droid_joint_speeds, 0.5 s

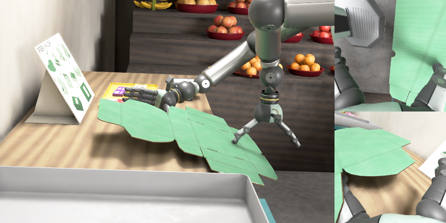R joints 51 38 -86 58 16 32 137, 740 -152 841, 63 77 -13, 75 -56 35, 126, tips 0 -101 125, 23 100 130, 0 101 129, -23 101 129. L joints 88 1 -120 110 -62 -11 20, 339 -21 771, 0 0 -100, 100 6 0, 126, tips 0 101 125, 23 -102 129, 0 -101 129, -23 -101 129. Torso joints 729. Base. Camera 712 1537 1309, -3 -96 -27, -100 2 4

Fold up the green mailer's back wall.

[0.00, 0.00, 0.00, 0.00, 0.00, 0.00, 0.00, 0.00, 0.000, -0.002, -0.001, 0.000, 0.000, 0.000, 0.000, 0.000, 0.000, 0.000, 0.000, 0.000, 0.11, -0.14, 0.14, -0.26, -0.09, 0.21, -0.09, 0.00, 0.000, 0.000, 0.000, 0.000, 0.000, 0.000, 0.000, 0.000, 0.000, 0.000, 0.000, 0.000, 0.000, 0.000, 0.000, 0.000]
